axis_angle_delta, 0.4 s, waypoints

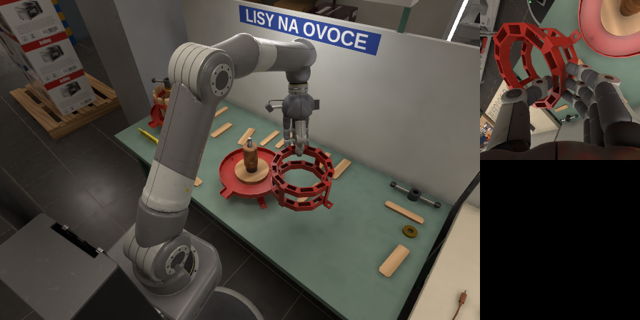R 570 -132 289, -32 -20 -93, 80 48 -38, 18, tips 0 -23 177, 30 17 178, 0 18 178, -30 15 177. Base. Camera -100 -361 926, 59 41 -70, 51 -86 -7

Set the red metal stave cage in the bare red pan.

position: -2.0 9.8 8.2; rotation: -0.35 0.89 0.29 1.7; gripper: 0.3; thumb: 0.0 2.4 -1.1; index: 0.0 -1.1 -0.4; middle: 0.0 -1.2 -0.4; ring: 0.0 -0.9 -0.4
